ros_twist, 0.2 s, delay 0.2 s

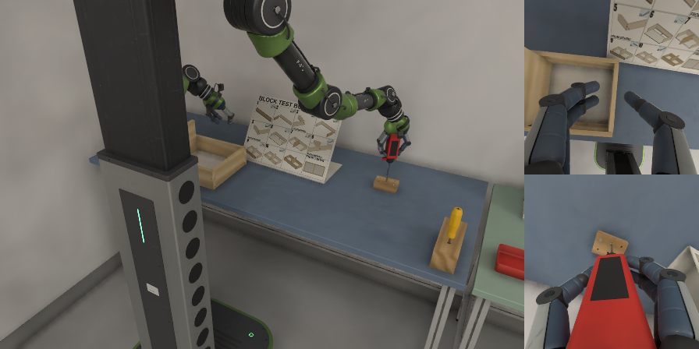R 681 -452 170, 5 4 -100, -49 87 1, 35, tips 0 -26 144, 12 26 146, -12 26 146. L 460 170 252, 50 1 -87, 2 -100 0, 34, tips 0 26 145, 12 -25 147, -12 -25 147. Base. Camera -800 -754 905, 74 44 -50, 51 -86 -1

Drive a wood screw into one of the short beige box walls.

right_twist: {linear: {x: 0.000, y: 0.000, z: 0.020}, angular: {x: 0.00, y: 0.00, z: 0.00}}
right_gripper: {position: 0.020}
right_thumb: {thumb_x: 0.000, thumb_y: 0.000, thumb_z: 0.000}
right_index: {index_x: 0.000, index_y: 0.000, index_z: 0.000}
right_middle: {middle_x: 0.000, middle_y: 0.000, middle_z: 0.000}
left_twist: {linear: {x: 0.000, y: 0.000, z: 0.000}, angular: {x: 0.00, y: 0.00, z: 0.00}}
left_gripper: {position: 0.034}
left_thumb: {thumb_x: 0.000, thumb_y: 0.000, thumb_z: 0.000}
left_index: {index_x: 0.000, index_y: 0.000, index_z: 0.000}
left_middle: {middle_x: 0.000, middle_y: 0.000, middle_z: 0.000}
cmd_vel: {linear: {x: 0.000, y: 0.000}, angular: {z: 0.00}}
